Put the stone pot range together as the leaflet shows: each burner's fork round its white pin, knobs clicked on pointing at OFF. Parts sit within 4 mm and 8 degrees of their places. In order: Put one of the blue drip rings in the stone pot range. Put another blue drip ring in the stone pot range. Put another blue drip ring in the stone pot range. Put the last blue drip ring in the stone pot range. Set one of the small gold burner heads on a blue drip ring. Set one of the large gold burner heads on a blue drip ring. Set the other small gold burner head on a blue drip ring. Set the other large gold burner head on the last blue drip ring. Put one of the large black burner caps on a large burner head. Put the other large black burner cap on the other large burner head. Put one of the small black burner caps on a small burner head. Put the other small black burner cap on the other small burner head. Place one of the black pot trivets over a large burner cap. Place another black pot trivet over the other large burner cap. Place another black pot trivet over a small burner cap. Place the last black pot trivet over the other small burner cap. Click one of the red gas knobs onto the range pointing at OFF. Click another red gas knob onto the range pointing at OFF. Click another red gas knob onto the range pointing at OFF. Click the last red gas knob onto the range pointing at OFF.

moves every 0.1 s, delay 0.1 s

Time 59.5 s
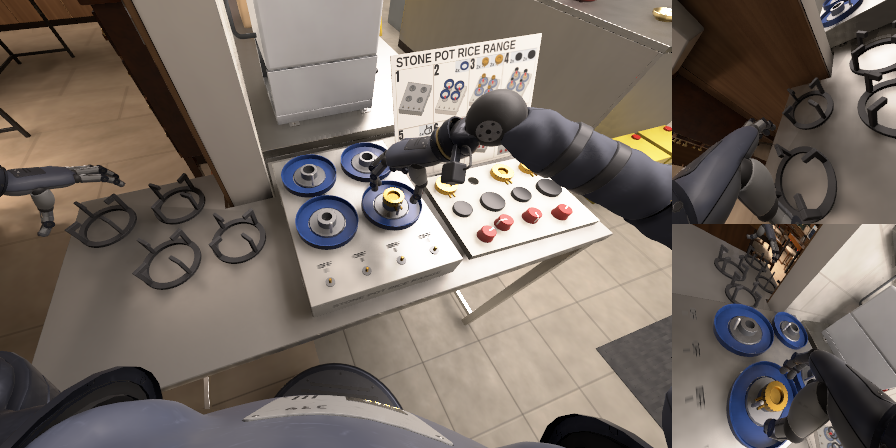C555 R530601342501600503413499550070t515504624i524589626m507589626r490541560l478540554e615565285 L361615339501600500447501415096t515535607i521371608m504371609r488370606l469376584e361549245

R531501519499501501500l501499504
R540508525r500501503
R543512528499501501500r500500502l500500501
R544515528499501500500l500500501e503502496
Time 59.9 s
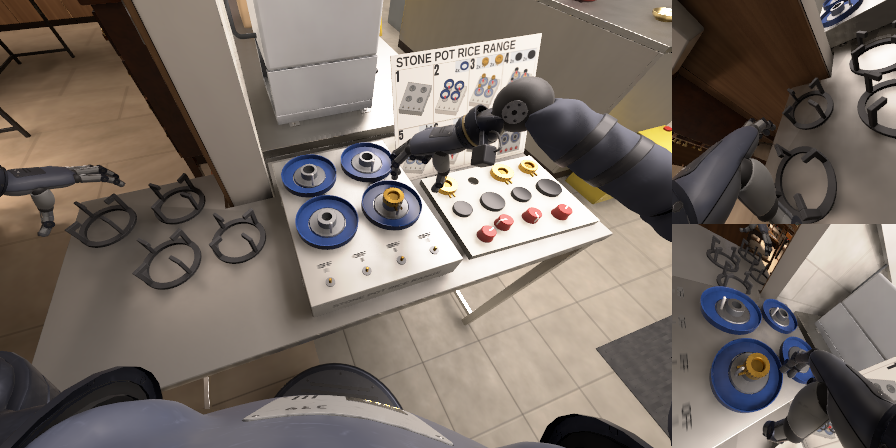C555 R544602351500600502414499551072t515503624i524590625m507590625r490540565l479539559e618565282 L361615339501600500447501415096t515535607i521371608m504371609r488370606l469376584e361549245

R544516528499501500500r500500501e501502498
R542517528499501500500e497505502
R538521525499501500500e495507504
R533524521499501500500e494507505
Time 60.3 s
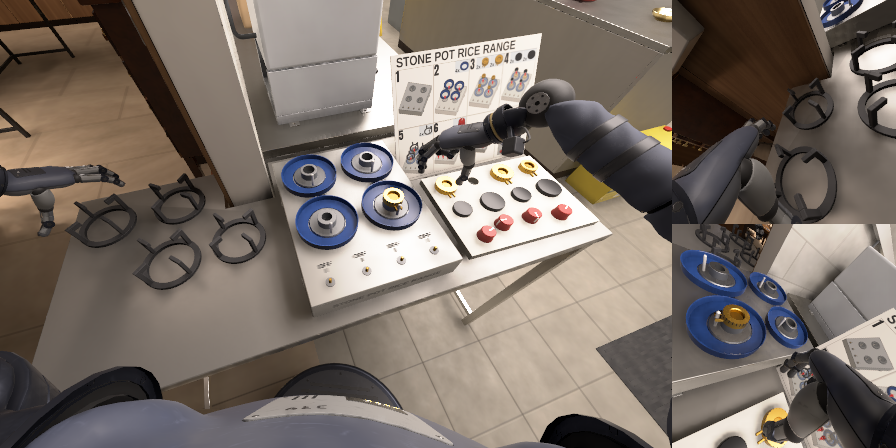C555 R562610363500600500414499552072t515503624i524590625m507590625r490540566l479539560e618567281 L361615339501600500447501415096t515535607i521371608m504371609r488370606l469376584e361549245

R522523514
R511519507500501500500
R504511502
hold
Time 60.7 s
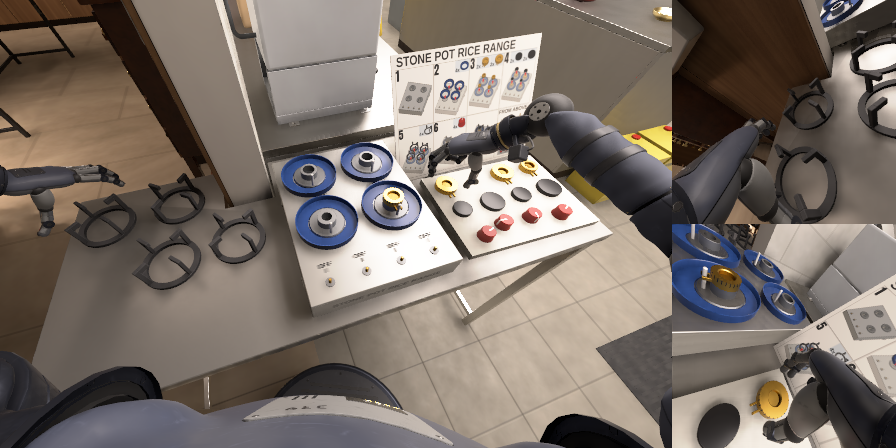C555 R571619368499600499415500553072t515503624i524590625m507590625r490540566l479539560e616570283 L361615339501600500447501415096t515535607i521371608m504371609r488370606l469376584e361549245

R500500500
hold
R500501500t500505500i500496500m500496500
R500505501501500499500t500513500i500488500m500488500
R500510501i500488500m500488500
R500512500t500512500i500488500m500488500
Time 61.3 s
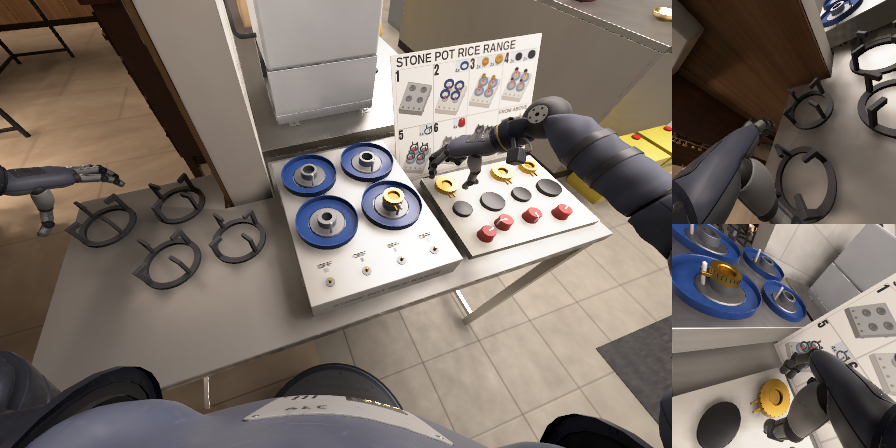C555 R571619368500600500415500553067t515506624i524588625m507588625r490540566l479539560e616571283 L361615339501600500447501415096t515535607i521371608m504371609r488370606l469376584e361549245

R500510500t500502500i499499500m500499500
R500507499t500507499i499498499m500498499r500500498l500500499
Rt501509499i499497499r500500497l500500497
Rt501511499i500495500m500495499
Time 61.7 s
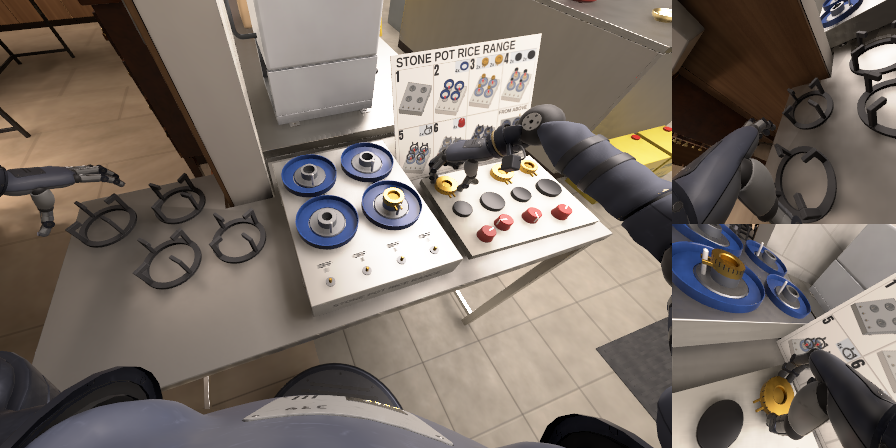C555 R571623369500600500415500553051t515514624i524579625m507579626r490540566l479539559e615573283 L361615339501600500447501415096t515535607i521371608m504371609r488370606l469376584e361549245

Rt501511499i500494500m500494499r500500497
Rt501513499i500493500l501501498
R500502500t501514498i499492499m500493499r500501498l501501498 L500500500
hold
R500501500t501516498i499492499m500492499r500501498l500501498
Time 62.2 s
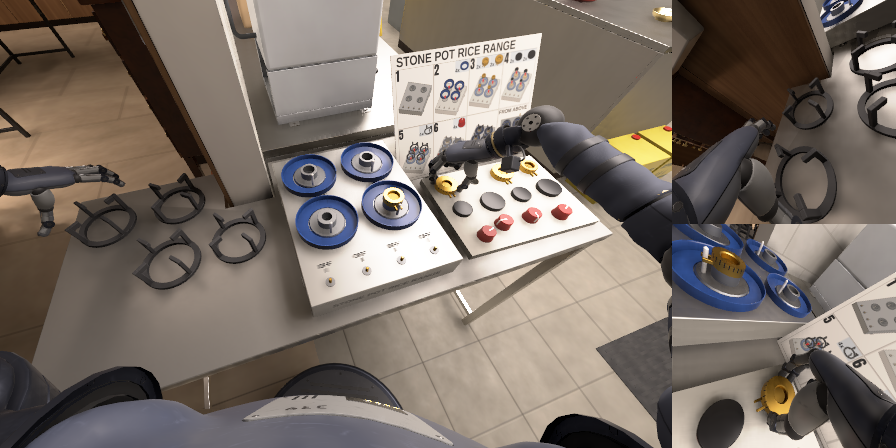C555 R571624369500600501415500553049t515515624i524578625m507578625r490541561l479540555e615573283 L361615339501600500447501415096t515535607i521371608m504371609r488370606l469376584e361549245

R500499500t501518497i499491499r499501498
R500496500
R500489500t502520497i499490499m499491498r500501498l500500499
R499481500
R493475501t502522496i499489498m500489497r500501498l500500498
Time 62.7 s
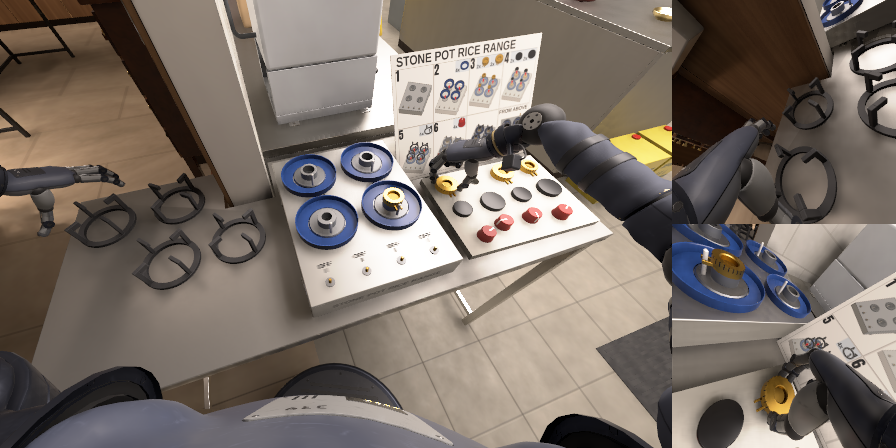C555 R571622368500600500415500553049t515515624i524579625m506579626r490542559l479541554e615572283 L361615339501600500447500415096t515535607i521371608m504371609r488370606l469376584e361549245

R486474502
R474472504t502523496i499487498m500489497r499501498
R464473505500499500500e488487517
R457475506
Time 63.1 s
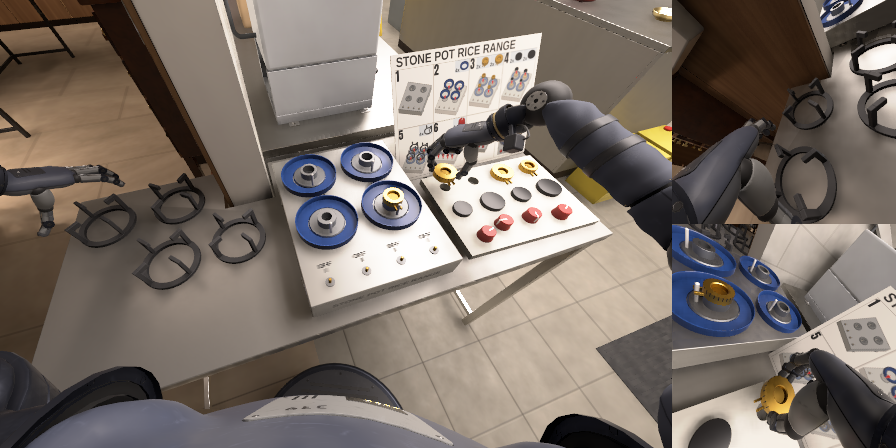C555 R565611370500600500415500553048t515515624i524578625m506578625r490543557l478541552e614568286 L361615339501600500447501415096t515535607i521371608m504371609r488370606l469376584e361549245

R455478507500499500500
R455480507
R455482507500499500500
R454484507
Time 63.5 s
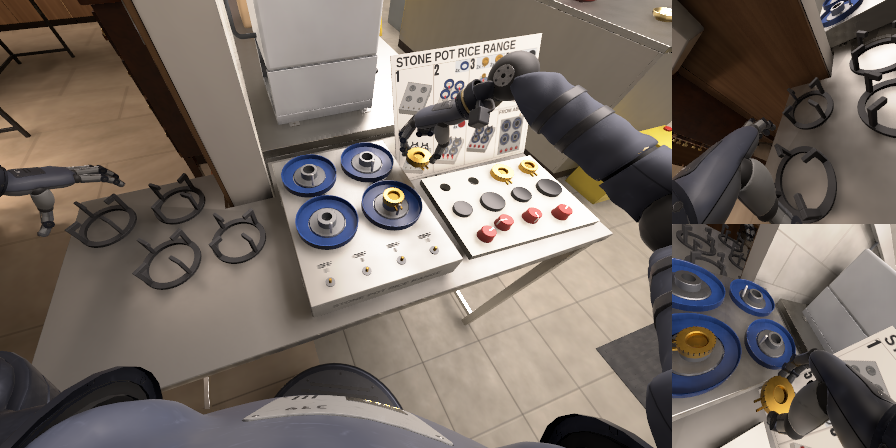C555 R546602373500600500414500552048t515515624i524578625m506578625r489543556l478541551e606564294 L361615339501600500447501415096t515535607i521371608m504371609r488370606l469376584e361549245

R453486507e473489519
R456490506501499500500
R462496505
R473504503
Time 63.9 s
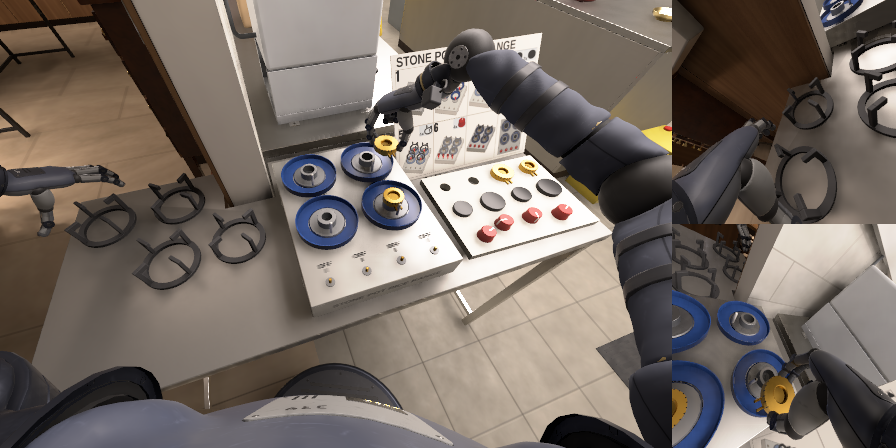C555 R526596376500600500414500551048t515515624i524578625m506578625r489543556l478541551e594560303 L361615339501600500447501415096t515535607i521371608m504371609r488370606l469376584e361549245

R485508503
R494507501
hold
hold
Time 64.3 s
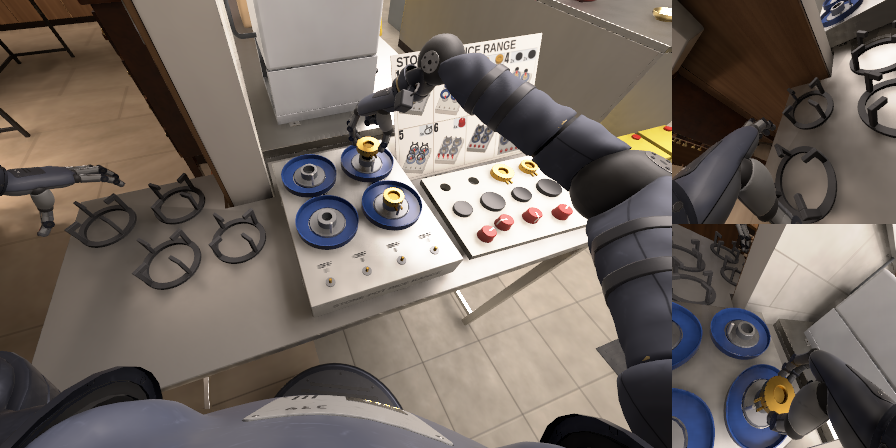C555 R518599377501600501414500550048t515515624i524578625m506578625r489543556l478541551e588562305 L361615339501600500447501415096t515535607i521371608m504371609r488370606l469376584e361549245

hold
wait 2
R501500499
R501503499500500501500
R501507499
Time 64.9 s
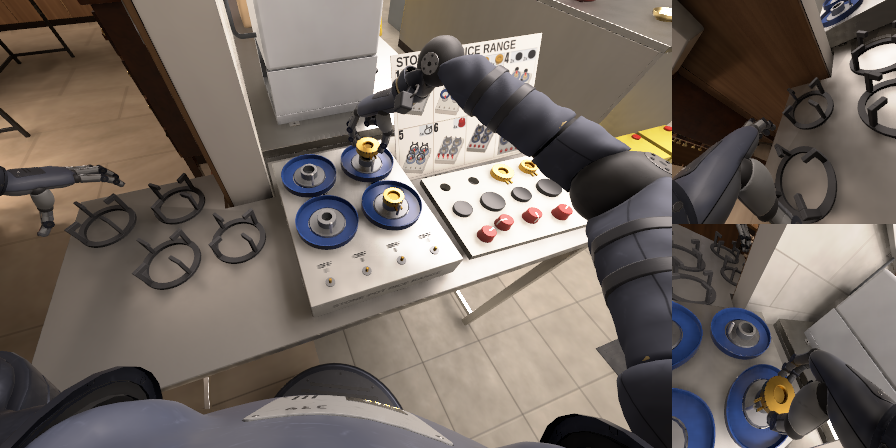C555 R518599377500600501414500550048t515515624i524578625m506578625r489543556l478541551e588562305 L361615339501600500447501415096t515535607i521371608m504371609r488370606l469376584e361549245

R501509500
R500508500
R500507500
R500504499
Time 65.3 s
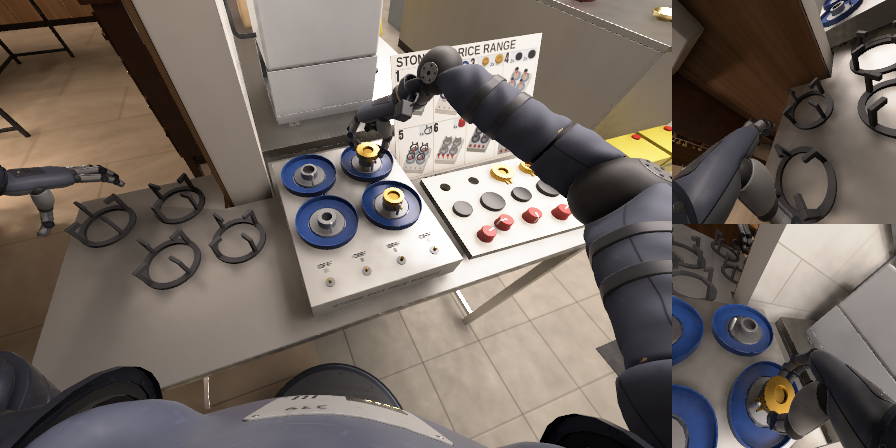C555 R518603377499600501414499550048t515515624i524578625m506578625r489543556l478541551e589564305 L361615339501600500447501415096t515535607i521371608m504371609r488370606l469376584e361549245

R500501499
hold
R500500500
hold
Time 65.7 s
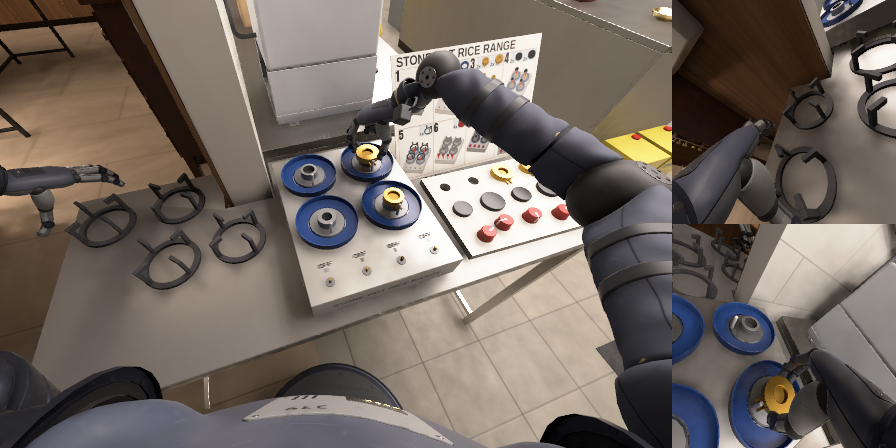C555 R518604377499600501414499550048t515515624i524578625m506578625r489543556l478541551e589565305 L361615339501600500447501415096t515535607i521371608m504371609r488370606l469376584e361549245

R500501500t501518497i499491499m500492498
Rt500506500i500497500m500497500
R500500500t500499500i500501500m500501500
Rt500498500i500502500m500502500
R501500500t500497500i500503500m500503500
Rt500496500i500504500m500504500
R500499500t500493500i500507500m500507500r500498503l500499502
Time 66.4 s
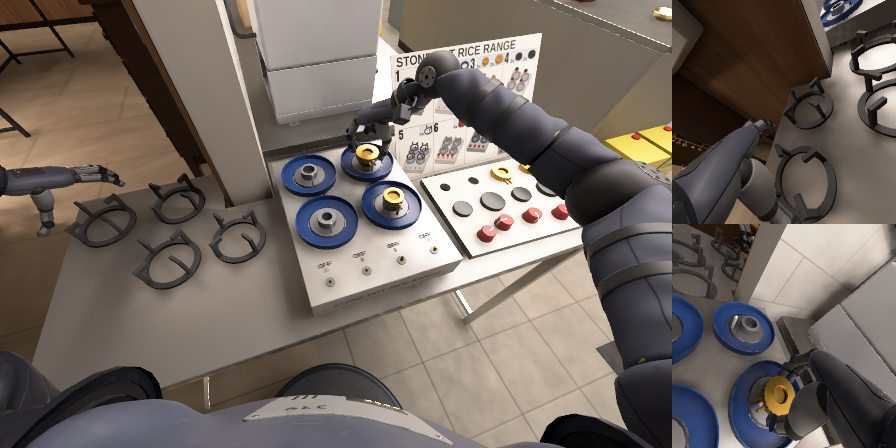C555 R518604377500600501414499550053t515512624i524581625m506580625r489543556l478541551e589565305 L361615339501600500447501415096t515535607i521371608m504371609r488370606l469376584e361549245

R500492500r500499503l501498506
R502486499t500497500r500498507
R511485497500503500500l501499503
R523489495499508500500r500500503l500500502e521490491
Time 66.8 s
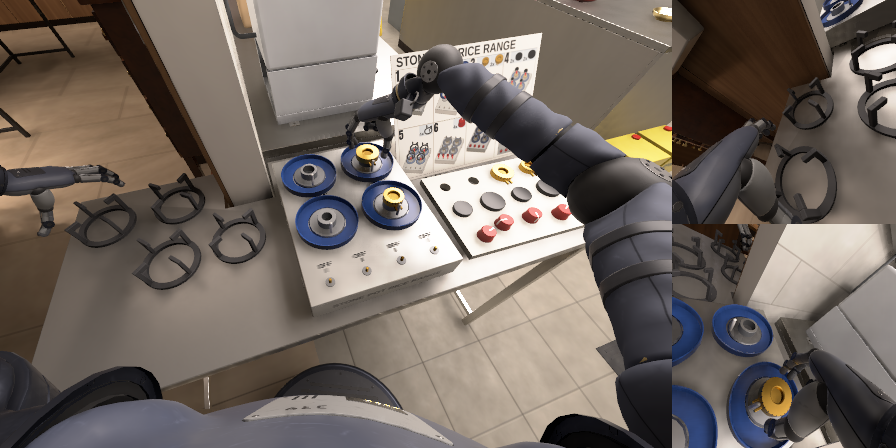C555 R518601377500600501414499550066t515506625i524587625m506587625r490541560l479539556e589563305 L361615339501600500447501415096t515535607i521371608m504371609r488370606l469376584e361549245

R538495493499513500500r500500502l500500502e532494483
R549500491500517500500r500500502e539499476
R555505491500520500500e539501473
R556507494500521500500r500500502e535499473
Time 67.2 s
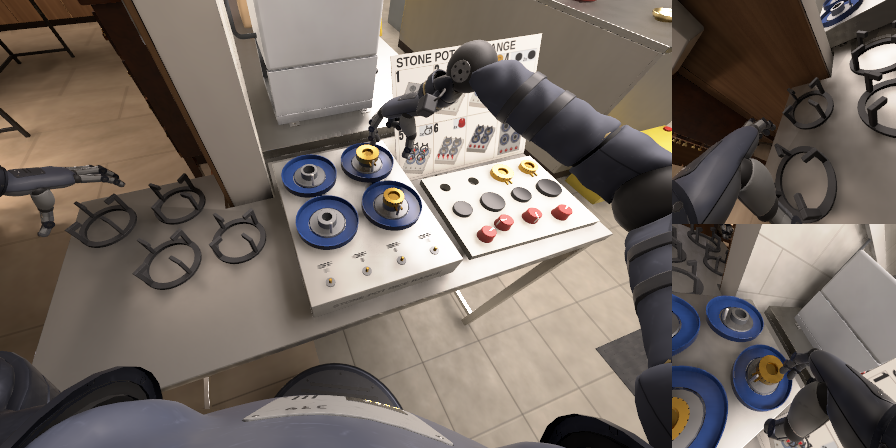C555 R533599374500600500424500565066t515506624i524587625m506587625r490541564l478539559e602561298 L361615339501600500447501415096t515535607i521371608m504371609r488370606l469376584e361549245

R556507499500521500500
R556507502499521500500
R555507504499521500500
R555507506500521500500
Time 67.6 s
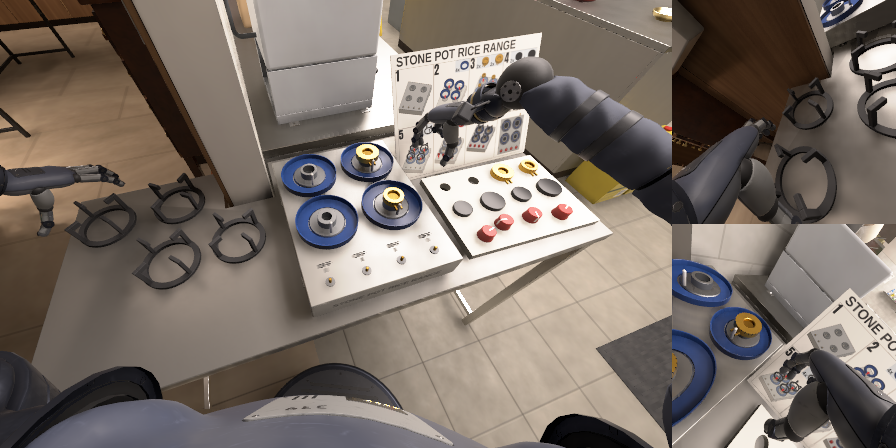C555 R558602373500600500448500586066t515506624i524587625m506587625r490541566l478539559e615561287 L361614339501600500447501415096t515535607i521371608m504371609r488370606l469376584e361549245

R556507508500521500500
R556507508500521499500
R555507509500521499500e507497492
R555507511500521500500e505496494
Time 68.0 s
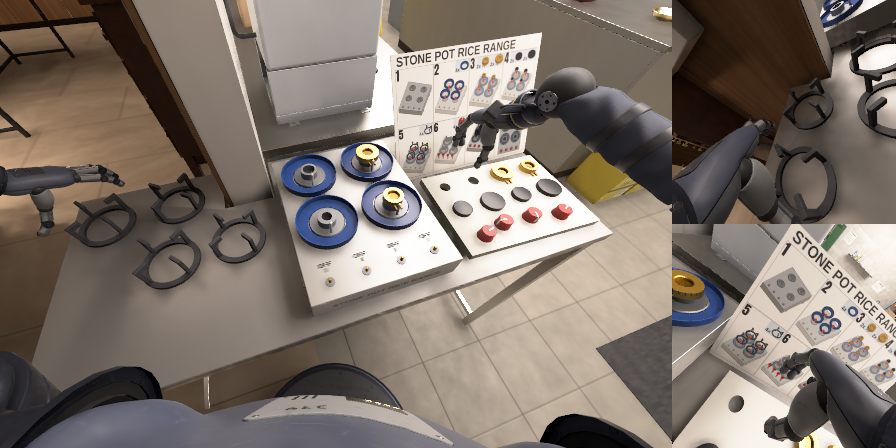C555 R582605376500600500478500598066t515506624i524587625m506587625r490541566l478539559e621562280 L361614339501600500447501415096t515535607i521371608m504371609r488370606l469376584e361549245

R555507511500522500500
R554509511500522499500
R554510511500521499500
R553512512500520500500
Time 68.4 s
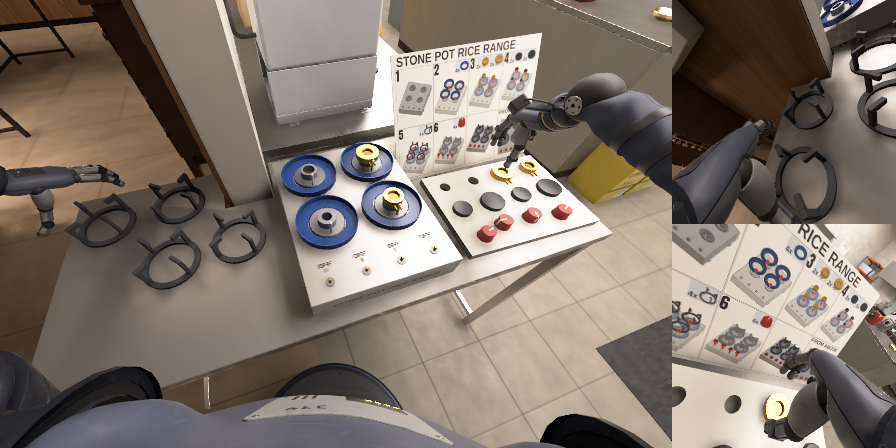C555 R606608381499600500510500599066t515506625i524587625m506587625r490541566l478539559e622561278 L361615339501600500447501415096t515535607i521371608m504371609r488370606l469376584e361549245

R550514511500519500500
R544517510500517499500
R530518507500513499500
R517516504500508499500
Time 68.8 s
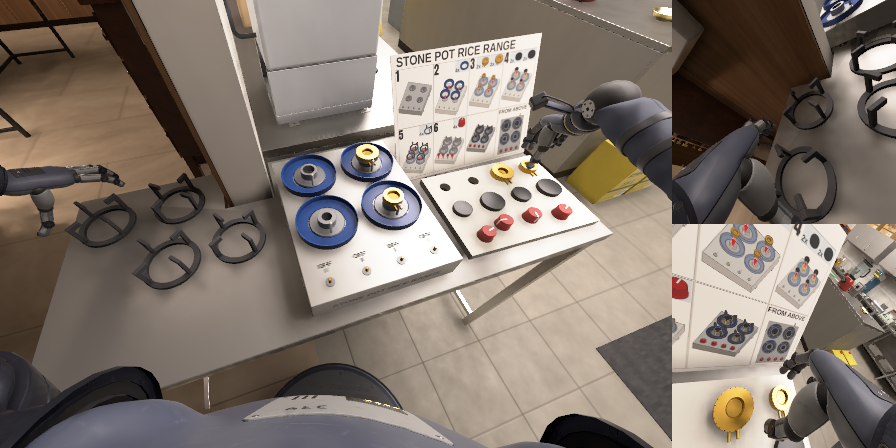C555 R625613385499600499535501594066t515506625i524587625m506587625r490541566l478539559e618563282 L361615339501600500447501415096t515535607i521371608m504371609r488370606l469376584e361549245

R507510502501504499500
hold
R500500500
R500499500500500500500
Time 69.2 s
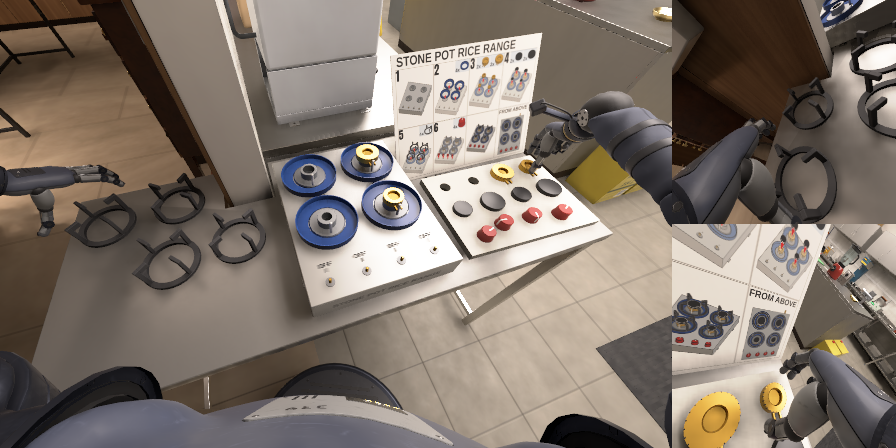C555 R632619386500600500545500589066t515506625i524587625m506587625r490541566l478539559e616565284 L361615339501600500447501415096t515535607i521371608m504371609r488370606l469376584e361549245

hold
R499501500t500504500i500496500m500496500
R500506500t500512500i500488500m500488500e500498500
R500511500m500488500
R500511500t500511500i500488500m500488500
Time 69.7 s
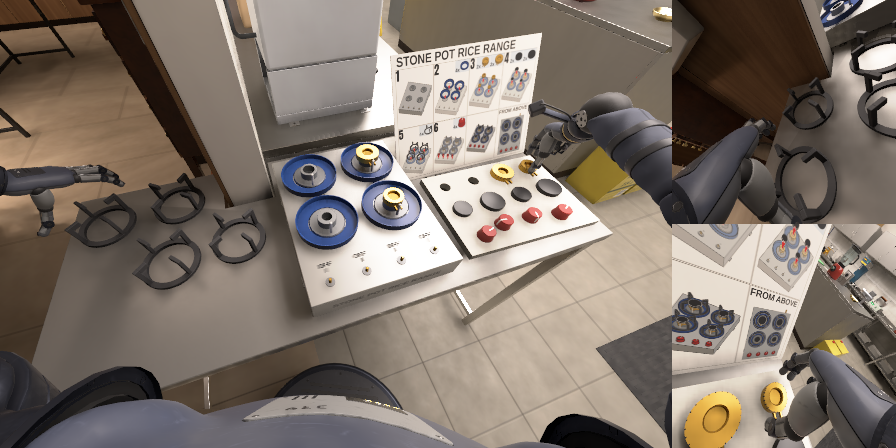C555 R632620386500600500545500589058t515510625i524583626m506583626r490541566l478539559e616565284 L361615339501600500447501415096t515535607i521371608m504371609r488370606l469376584e361549245

R500510500t500510500i499489500m500489500
R500505500t500509500i500494500m500494500
R500502499t500502499i499498499m500498499
Rt501511497i499495498m500495497r500500498l501500499
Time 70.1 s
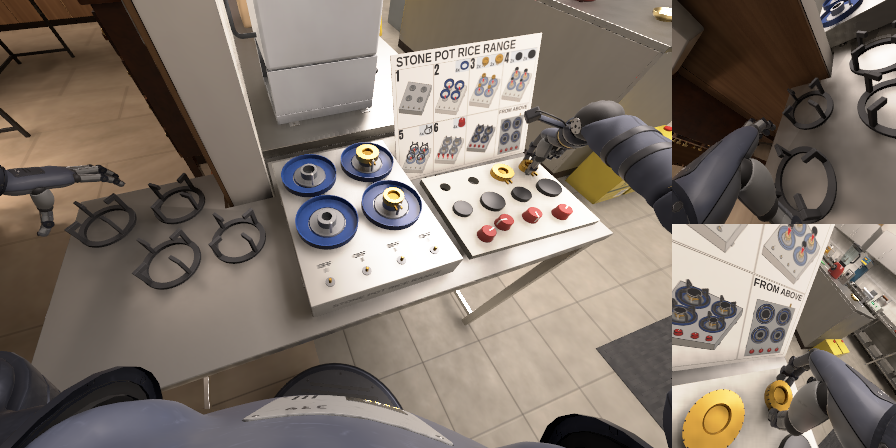C555 R632623387500600500545500589038t515519625i524571626m506572626r490541566l478539559e616566285 L361614339501600500447501415096t515535607i521371608m504371609r488370606l469376584e361549245

Rt502519495i498490497m500490496r500500497l501500497
Rt502522494i499489497m500489496
R500501500t502523495i499488498m500488497r500500497
Rt502522495r500500497l501501498
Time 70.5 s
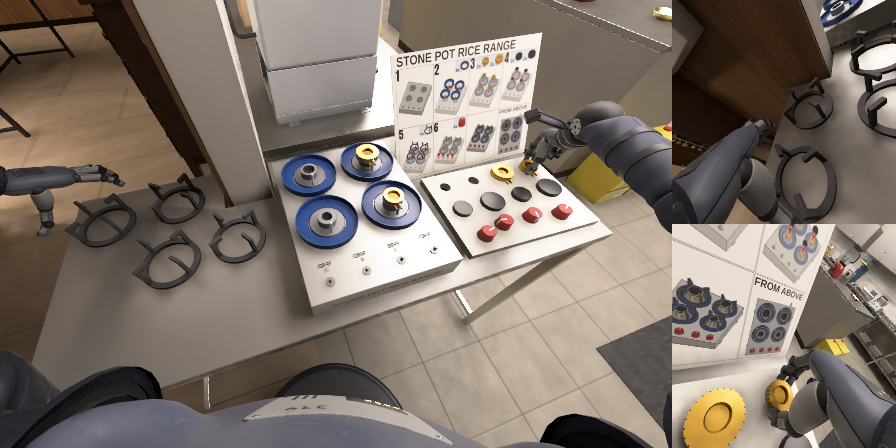C555 R632624386500600500545500589036t515520624i524571625m506572625r490541563l479539557e616566285 L361614339501600500447501415096t515535607i521371608m504371609r488370606l469376584e361549245

Rl501501498
Rr500500497l500501498
hold
R500499500r500501497l500500498
R500495500
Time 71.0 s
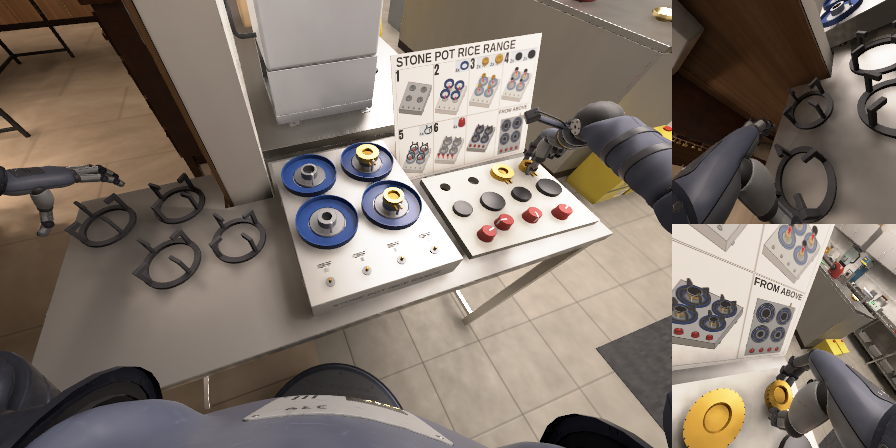C555 R632623386500600500545500589036t515520624i525571625m506571625r490540560l479540554e616566285 L361614339501600500447501415096t515535607i521371608m504371609r488370606l469376584e361549245

R500488500r500501497l500501498
R499481500
R492475497
R483472493r500501499l500501499
